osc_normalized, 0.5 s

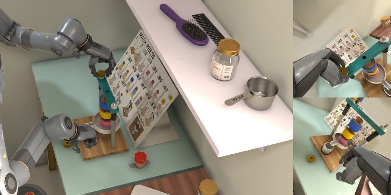R 359 -140 81, 0 0 -100, 91 42 0, 29, tips 16 24 123, 26 70 125, 6 69 124, -13 40 67. L 478 55 250, 0 -1 -100, -100 6 0, 28, tips 17 -24 124, 25 -68 125, 6 -69 125, -13 -40 66. Base. Camera 139 -1202 1350, 29 67 -68, 94 -32 8

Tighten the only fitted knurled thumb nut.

[0.000, 0.000, 0.000, 0.000, 0.000, 0.000, 0.40, 0.000, 0.000, 0.000, 0.000, 0.000, 0.000, 0.000, 0.000, 0.000, 0.000, 0.000, 0.000, 0.000, 0.000, 0.000, 0.000, 0.000, 0.000, 0.58, 0.001, 0.012, 0.001, 0.002, 0.022, -0.004, 0.000, 0.047, 0.001, 0.000, 0.000, 0.000, 0.000, 0.000, 0.000]
